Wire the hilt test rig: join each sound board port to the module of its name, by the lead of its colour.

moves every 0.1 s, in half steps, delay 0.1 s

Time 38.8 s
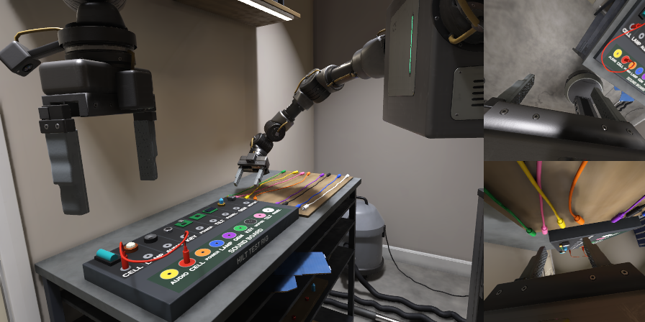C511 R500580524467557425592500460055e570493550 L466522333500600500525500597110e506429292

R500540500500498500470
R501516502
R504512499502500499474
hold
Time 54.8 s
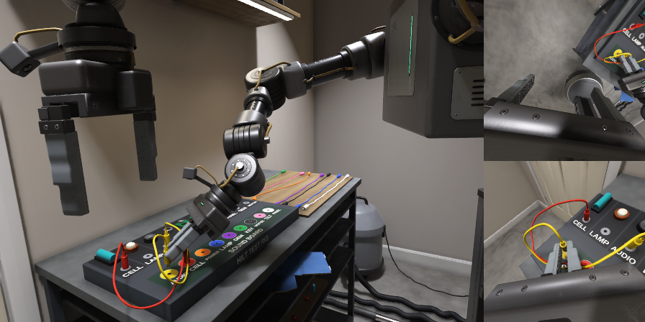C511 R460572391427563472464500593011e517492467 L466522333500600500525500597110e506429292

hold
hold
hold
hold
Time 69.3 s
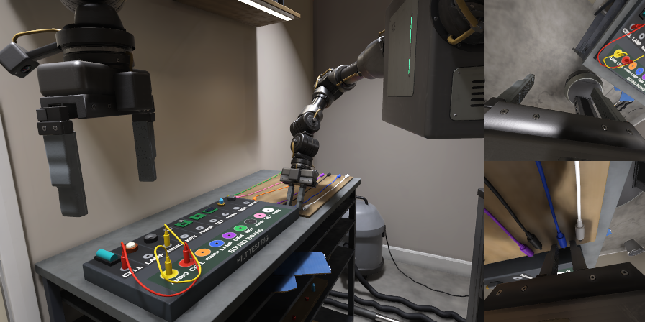C511 R538587489471584455583499444022e593489558 L466523333500600500525500597110e506429292

R509494513469500522500
R508494512469500522500
R508494512470500521500
R508494512472500519500
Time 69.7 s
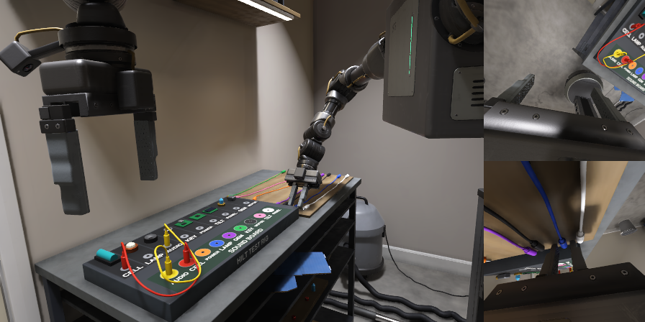C511 R539586491459568439583500444022e603491558 L466522333500600500525500597110e506429292

R507498508482500513500
hold
R500502500498500501500
hold
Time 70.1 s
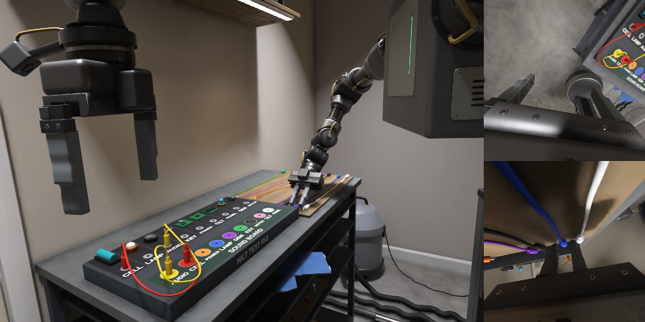C511 R540585493455558432583500444022e605493558 L466522333500600500525500597110e506429292

R500502500500500500478
hold
R500500500
hold
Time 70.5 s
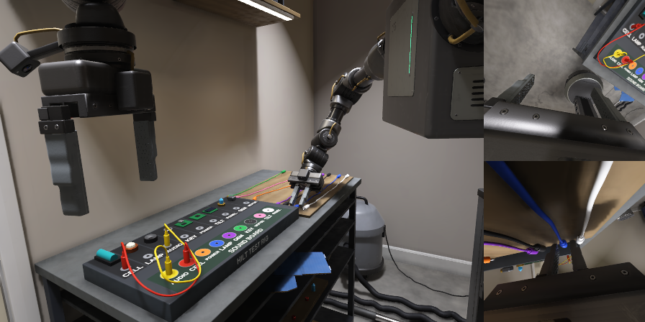C511 R540586493455557432583500444013e605493558 L466522333500600500525500597110e506429292

hold
hold
hold
hold
R500480500
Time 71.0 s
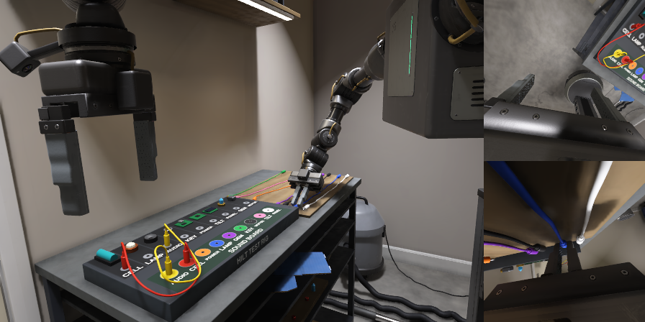C511 R540586493455558432583500444011e605493558 L466522333500600500525500597110e506429292

R499460498499502498500
R496434498496510493500
R493414495491518484500
R488396492486526475500
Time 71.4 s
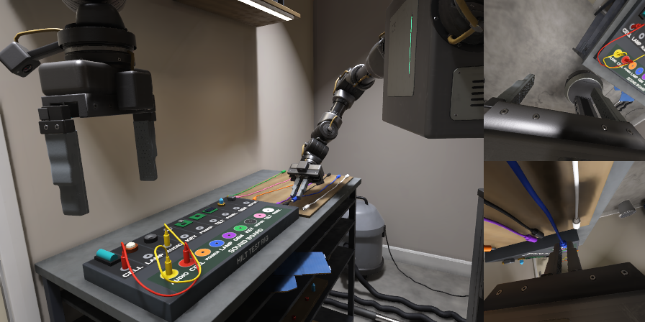C511 R540574492453558434579494439011e611487560 L466522333500600500525500597110e506429292

R481388487484532469500
R473386481481536466500
R469388477480538467500
R464392470480538467500e493470504
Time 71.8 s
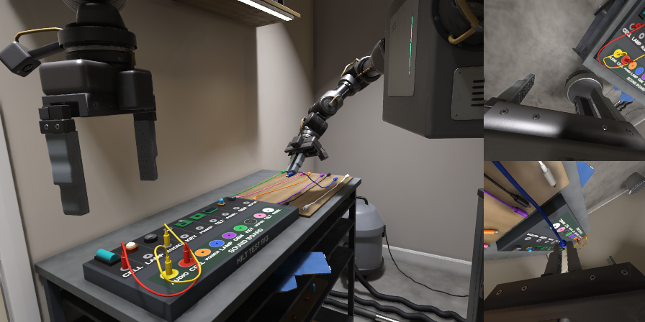C511 R535551489451561438559470425011e617479560 L466522333500600500525500597110e506429292

R458396467480538467500
R452398463480538467500
R449404457480540467500
R445410452478540469500
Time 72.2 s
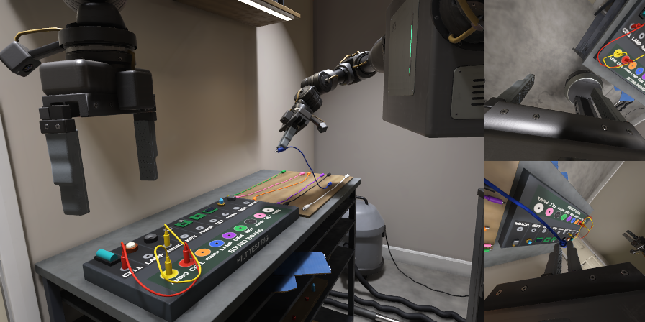C511 R526531482449564443528450418011e609473561 L466522333500600500525500597110e506429292

R441414450478540469500e398454493 Le502500499
R437416449478540471500
R433418447478542471500
R429426445478542471500
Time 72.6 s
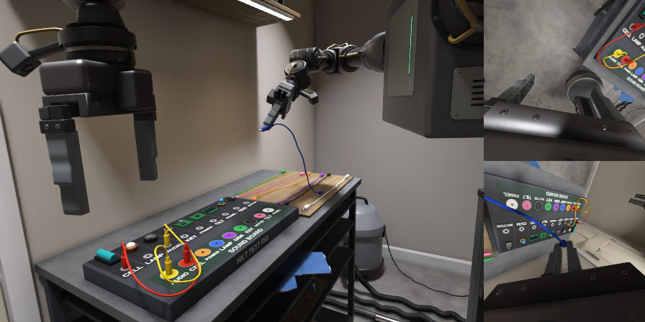C511 R514514472446566448495435424011e588463558 L466522333500600500525500597110e506429292

R424432446478542471500
R417438447478542471500
R413446448476542473500e401434438
R407454451478542474500
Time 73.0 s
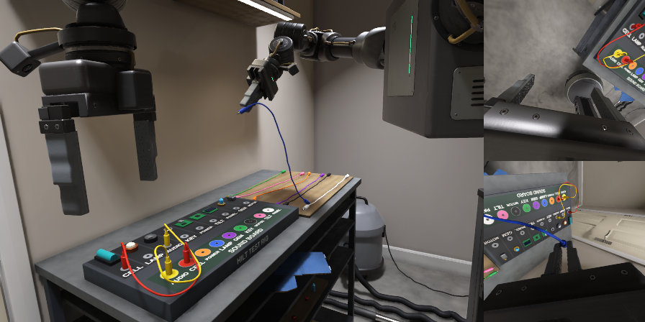C511 R497502461446569453462429441011e566450548 L466522333500600500525500597110e506429292

R404464453478542474500
R400476455476544476500
R395488456476544476500
R397504454478544477500
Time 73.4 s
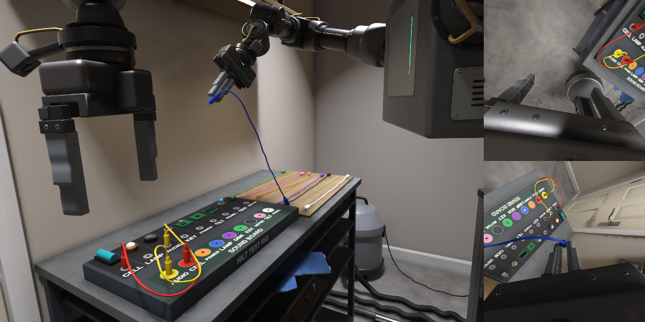C511 R477496452445572458435431468011e548444533 L466522333500600500525500597110e506429292

R402520448478544477500
R411540443477544480500e425520419
R419556438477544480500e429532418
R435572437477544480500e435544419
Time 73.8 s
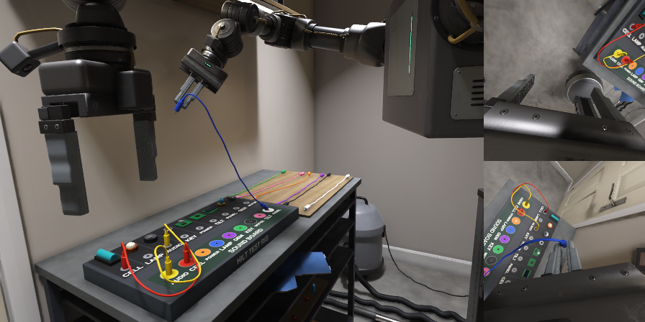C511 R459503440444574463420440499011e533447517 L466522333500600500525500597110e506429292

R448586437476546478500e441556419
R462594438476546481500
R472600437476546481500
R479604442476544481500
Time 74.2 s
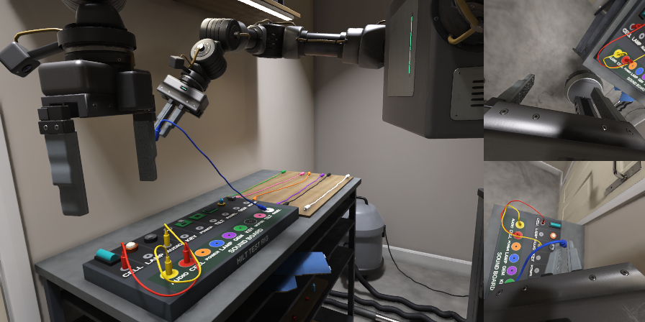C511 R450520427444577468418454534011e522459501 L466522333500600500525500597110e506429292

R481606445476544481500
R484612451477546483500e476582436
R486612456477546483500
R491616463477546483500
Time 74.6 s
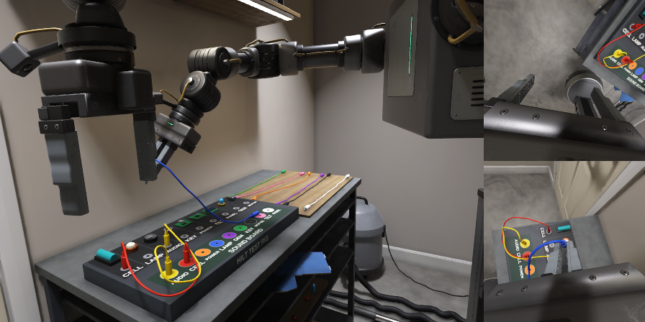C511 R446542417445579473429473565011e517475487 L466522333500600500525500597110e506429292

R494616468476546484500
R496612477477546486500
R498598486477544486500e509574458
R501578492481540487500
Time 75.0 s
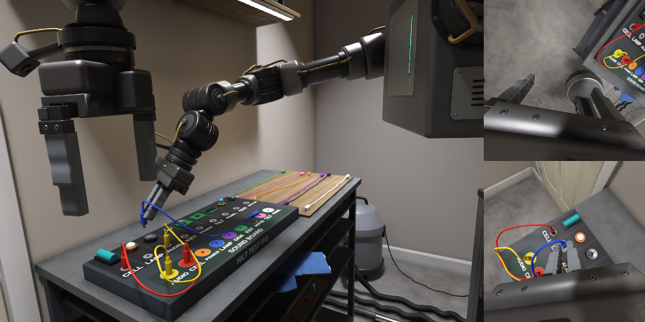C511 R445564412446581477451492587011e518493477 L466522333500600500525500597110e506429292

R502558496485532489500
R502534499492518494500
R501516502
hold
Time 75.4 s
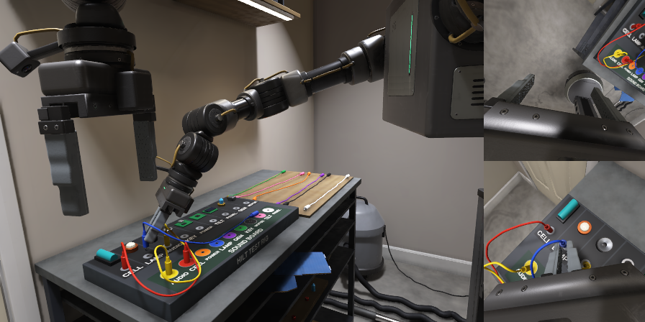C511 R445572411447582479464500593011e519499473 L466523333500600500525500597110e506429292

hold
hold
hold
R501508502
R504516505
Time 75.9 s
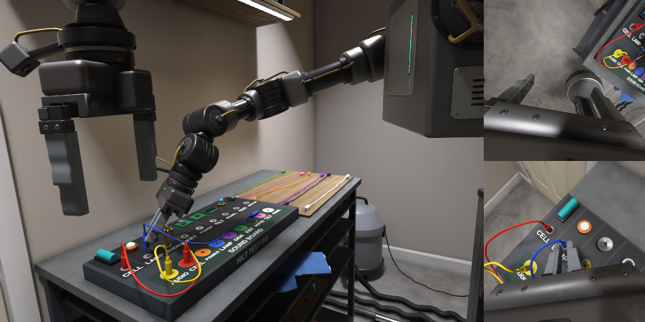C511 R445572411447582479464500593011e519499473 L466523333500600500525500597110e506429292

R504518505
R503514503
R500514500
R500514500
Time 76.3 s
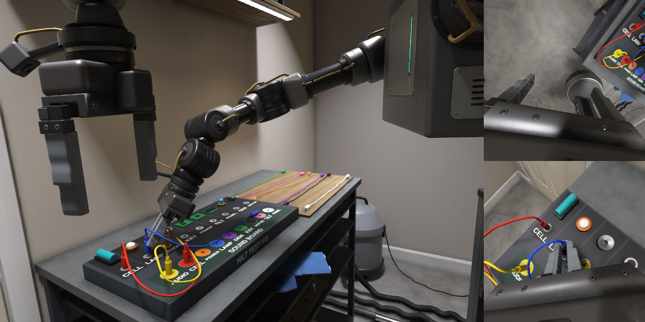C511 R445575412447582479464500593011e520501474 L466522333500600500525500597110e506429292

R502520499
R503526500
R503532500
R504536502
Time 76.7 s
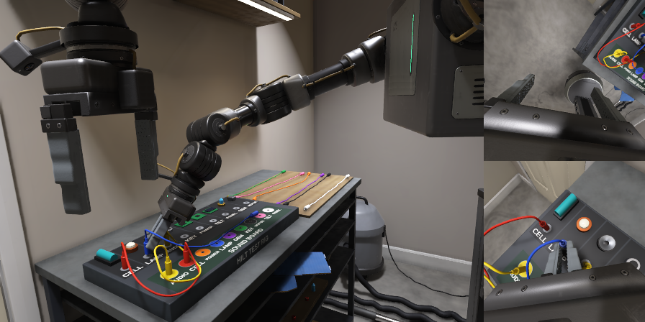C511 R445576411445581479464500593011e520502474 L466522333500600500525500597110e506429292

R506542500
R506548500
R506548500
hold
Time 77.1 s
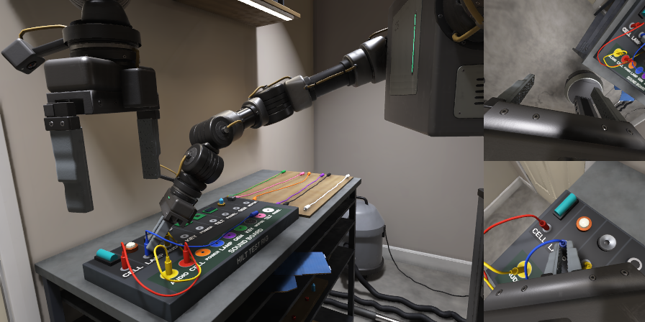C511 R445577411443579479465500594011e521504474 L467522333500600500525500597110e506429292

R504542502
hold
hold
R503522500
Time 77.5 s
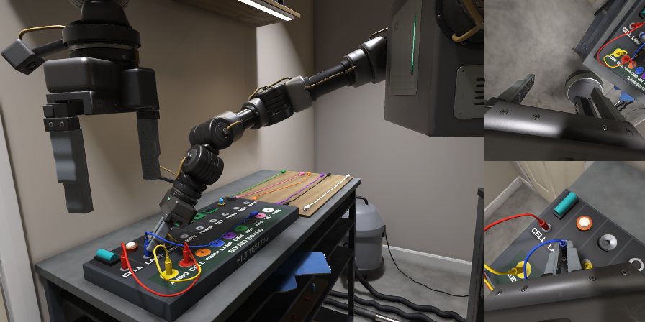C511 R445577411443580479465500594011e521504474 L467522333500600500525500597110e506429292

R502506499
R502500499e495482494
R502494499
hold
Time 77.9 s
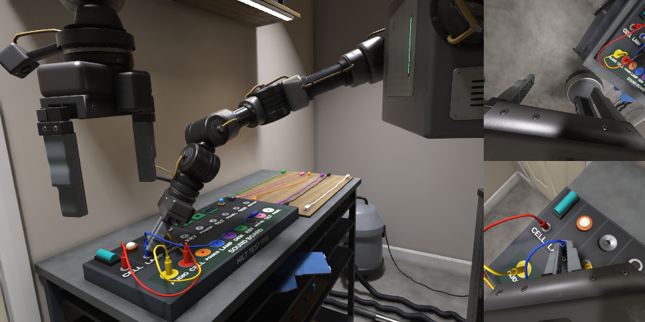C511 R445577411447582479464500593011e520502473 L466523333500600500525500597110e506429292

hold
hold
hold
R503494500498500501511
hold
